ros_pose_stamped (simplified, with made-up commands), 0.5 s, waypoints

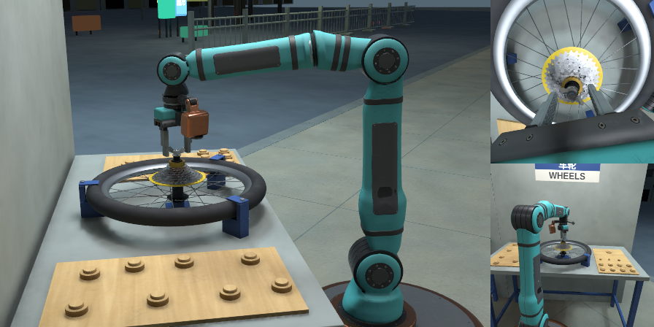R 600 -184 179, 0 0 -100, -95 -32 0, 58. Camera 884 1357 601, -29 -92 -28, -95 30 0
pose: {position: {x: 0.6004, y: -0.1837, z: 0.1789}, orientation: {x: -0.812, y: 0.583, z: 0.000, w: 0.001}}
gripper: {position: 0.0580}

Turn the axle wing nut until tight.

pose: {position: {x: 0.6007, y: -0.1838, z: 0.1789}, orientation: {x: -0.871, y: 0.491, z: 0.001, w: 0.001}}
gripper: {position: 0.0171}
